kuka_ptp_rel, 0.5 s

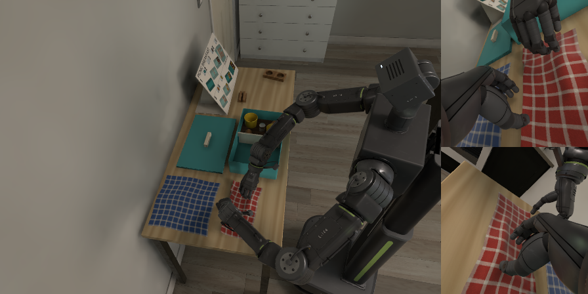R joints 67 5 -98 72 84 -38 -21, 465 152 57, 0 2 -100, 9 100 2, 40, tips 13 13 104, 18 66 106, 3 66 106, -10 66 102, -23 68 92. L joints 38 59 -57 90 85 -42 -33, 516 278 57, 1 -1 -100, -67 75 -2, 40, tips 12 -13 104, 18 -66 106, 4 -65 106, -10 -66 102, -23 -67 91. Torso joints 782. Base. Camera 198 788 1229, 34 -54 -77, -89 -45 -7

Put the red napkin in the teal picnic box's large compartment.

R: PTP_REL {A1 -2.63, A2 -9.26, A3 3.05, A4 -11.59, A5 6.06, A6 -5.64, A7 -15.22}
R: GRIP(40.3)
L: PTP_REL {A1 2.59, A2 -6.26, A3 -0.95, A4 -3.06, A5 -0.59, A6 -3.74, A7 -4.68}
